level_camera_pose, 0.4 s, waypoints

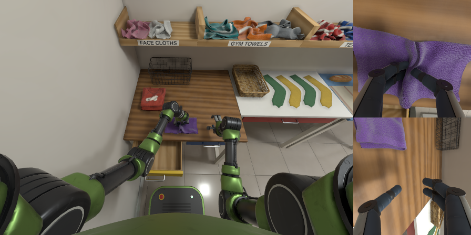R 247 767 457, -9 62 78, 1 -78 62, 43, tips 0 -31 146, 12 30 147, -12 30 147. L 35 850 486, 0 100 8, 100 1 -2, 4, tips 0 5 141, 12 -15 145, -12 -19 144. Base. Head 0 57. Camera 1639, 0 84 54, 100 0 0
R562692364491562578501422562043t500500500i500500500m500500500 L509713371500600508600501498004t500500500i500500500m500500500 B500500500 E500500

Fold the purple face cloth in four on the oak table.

R562692364491563577501422563043 L509710371500600508600500497000t500479487i500523490m500514495 B501500500
